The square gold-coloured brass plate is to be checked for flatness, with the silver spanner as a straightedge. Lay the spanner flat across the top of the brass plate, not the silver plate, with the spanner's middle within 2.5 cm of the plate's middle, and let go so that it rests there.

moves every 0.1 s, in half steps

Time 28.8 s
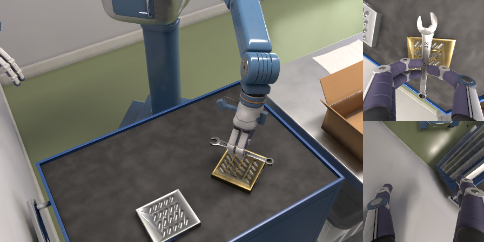C546 R359671464500600499597500474126t500425646i512574647m488574647e382607547 L527694410487597477548526584007t500515629i512490631m488490631e527624508

hold
hold
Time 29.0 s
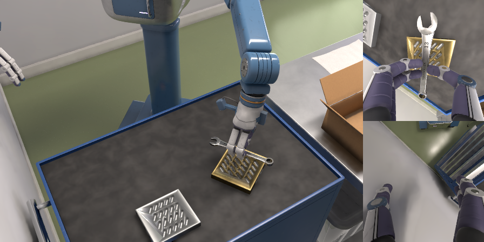C546 R359671464500600499597500474126t500425646i512574647m488574647e382607547 L527694410487597477548526584007t500515629i512490631m488490631e527624508

L504526512
L504548510
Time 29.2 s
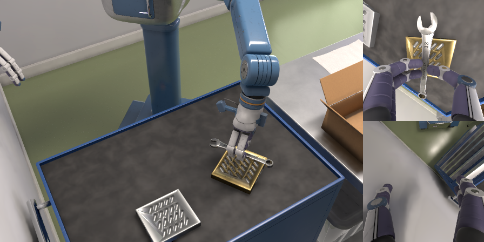C546 R359671464500600499597500474126t500425646i512574647m488574647e382607547 L527697410487597478548526584007t500514629i512490631m488490631e527625507

L504556510502498500500
L504544510
